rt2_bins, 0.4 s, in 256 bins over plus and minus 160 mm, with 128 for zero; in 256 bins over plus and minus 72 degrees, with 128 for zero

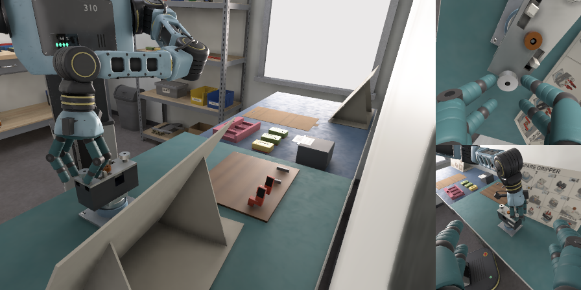R 325 -302 352, 30 83 -48, 93 -37 -6, 112, tips 19 -66 131, 19 66 131, -19 66 131, -19 -66 131. L 453 -98 142, 15 -14 -98, 60 80 -2, 30, tips 19 23 131, 19 -23 131, -19 -23 131, -19 23 131. Base. Camera 1032 -160 460, -74 52 -42, 56 83 4

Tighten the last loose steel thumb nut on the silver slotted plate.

0 128 128 128 128 128 128 0 128 128 128 128 128 128 128 128 128 128 128 128 129 129 128 128 128 138 239 128 123 128 128 134 128 128 133 128 128 122 128 128 128 128
